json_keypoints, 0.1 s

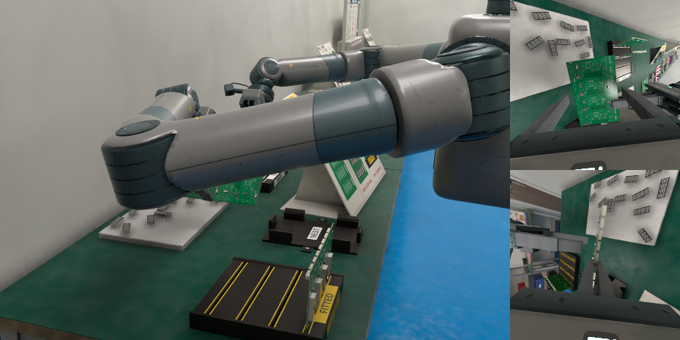R 589 -81 152, -11 70 -71, 11 -70 -71, 8. L 621 -6 144, 11 -70 -71, 11 -70 71, 128. Base. Camera 6 987 516, 44 -85 -30, -89 -46 1
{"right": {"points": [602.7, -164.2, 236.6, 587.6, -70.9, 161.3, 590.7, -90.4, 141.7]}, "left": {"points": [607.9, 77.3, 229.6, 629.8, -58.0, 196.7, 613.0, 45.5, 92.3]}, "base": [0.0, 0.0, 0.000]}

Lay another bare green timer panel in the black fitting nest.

{"right": {"points": [602.9, -164.3, 236.7, 588.3, -73.6, 158.8, 590.5, -87.6, 144.6]}, "left": {"points": [608.5, 74.1, 226.1, 630.4, -61.2, 193.2, 613.7, 42.4, 88.8]}, "base": [0.1, 0.0, 0.000]}
